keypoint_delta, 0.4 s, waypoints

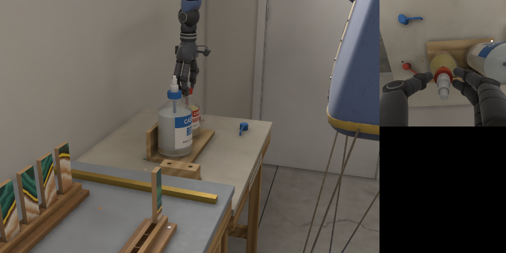R -9 462 1628, -2 100 1, -42 0 -91, 46, tips 0 -35 176, 15 33 178, -15 34 178. Base. Camera 667, 0 36 93, 100 0 0

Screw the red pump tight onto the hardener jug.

R498500501448499505553500492t500499500i500500500m500501500 B500500500
